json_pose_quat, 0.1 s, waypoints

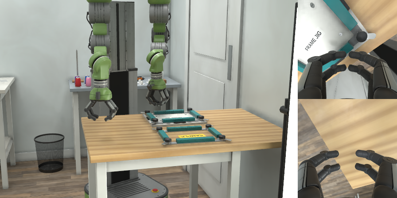R 504 -423 74, 0 0 -100, 69 73 0, 37, tips 18 -26 130, 18 26 131, -18 26 131, -18 -26 130. L 350 -4 59, -3 9 -100, -92 -39 -1, 4, tips 19 10 130, 18 -10 131, -18 -10 131, -18 10 130. Base. Camera 1958 -1179 509, -80 56 -20, 57 82 0
{"right": {"position": [0.504, -0.423, 0.074], "rotation": [0.002, -0.370, -0.929, 0.000], "gripper": 0.037, "thumb": [0.018, -0.026, 0.130], "index": [0.018, 0.026, 0.131], "middle": [-0.018, 0.026, 0.131], "ring": [-0.018, -0.026, 0.130]}, "left": {"position": [0.350, -0.004, 0.059], "rotation": [0.030, -0.834, 0.550, 0.038], "gripper": 0.004, "thumb": [0.019, 0.010, 0.130], "index": [0.018, -0.010, 0.131], "middle": [-0.018, -0.010, 0.131], "ring": [-0.018, 0.010, 0.130]}, "base": [0.000, 0.000, 0.000]}

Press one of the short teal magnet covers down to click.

{"right": {"rotation": [0.000, -0.363, -0.932, -0.001], "gripper": 0.038, "ring": [-0.018, -0.025, 0.130]}, "left": {"position": [0.350, -0.005, 0.058], "rotation": [0.028, -0.834, 0.550, 0.036], "index": [0.018, -0.010, 0.130]}}
